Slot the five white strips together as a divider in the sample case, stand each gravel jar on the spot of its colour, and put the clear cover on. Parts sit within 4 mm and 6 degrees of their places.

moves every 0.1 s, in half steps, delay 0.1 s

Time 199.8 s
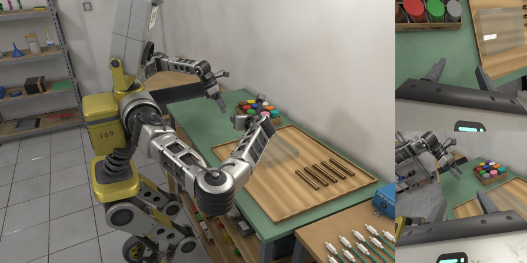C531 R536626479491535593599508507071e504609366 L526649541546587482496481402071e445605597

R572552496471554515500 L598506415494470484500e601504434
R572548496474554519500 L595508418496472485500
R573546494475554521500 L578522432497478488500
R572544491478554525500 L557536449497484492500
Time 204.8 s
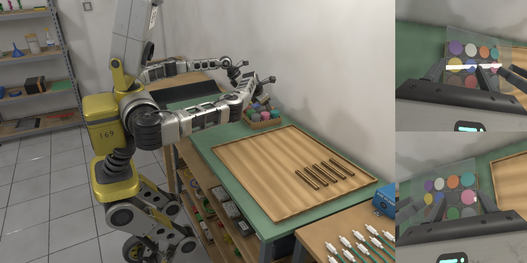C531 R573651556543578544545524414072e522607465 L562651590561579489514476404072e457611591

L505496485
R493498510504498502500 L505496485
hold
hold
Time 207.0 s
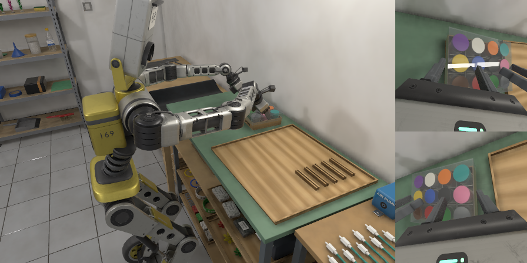C531 R573660554543578546545525415071e524612460 L561660590561579488512476404071e456615590

R496412441 L460408506
R481428416 L432426480
R468452397 L411452454
R461466385 L397466441
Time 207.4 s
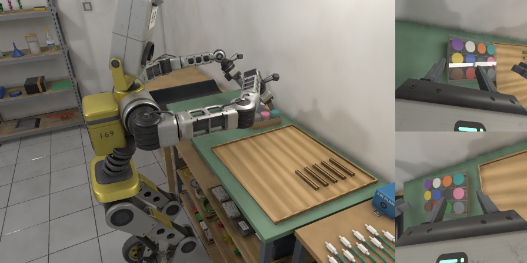C531 R572642541543577547545526415071e531604445 L552642591561578487512475404071e447608596

R459468380e507476375 L392468437e405480524
R459470389e497478386 L400472441
R465474404 L413476449
R479486440 L447486467
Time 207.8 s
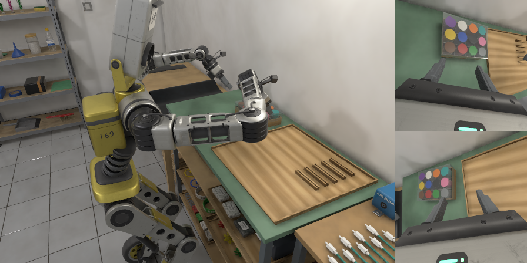C531 R563634516543577547546526415071e533599418 L530634578561578488512476404071e427604602

R493498477
L498502499
hold
L500500500
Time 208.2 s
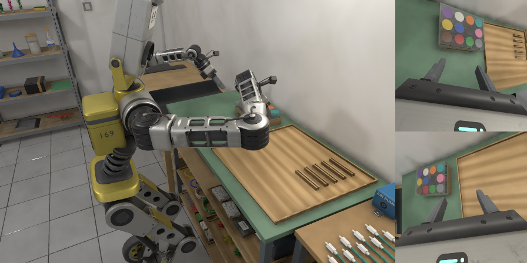C531 R561632508543577547546526415071e532599411 L523633574561578487512475404071e422603602

hold
hold
hold
hold
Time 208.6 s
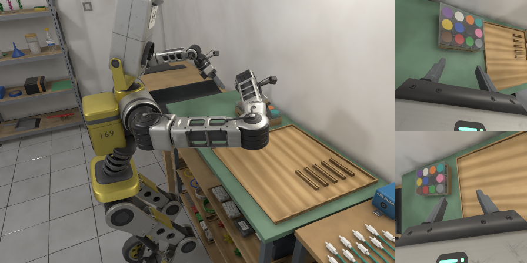C531 R561632508543578547545526415071e532599411 L523633574561578487512475404071e422603602

hold
hold
hold
hold
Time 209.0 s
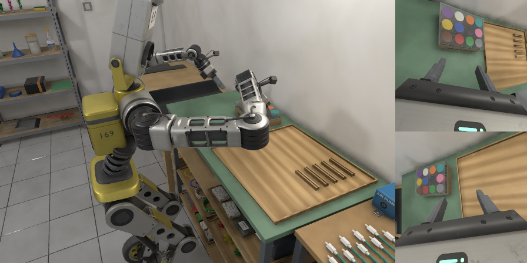C531 R561632508543578547545526415071e532599411 L523633574561578487512475404071e422603602

hold
hold
hold
hold
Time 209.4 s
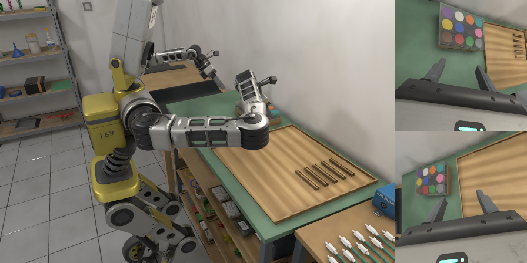C531 R561632508543578547545526415071e532599411 L523633574561578487512475404071e422603602

done
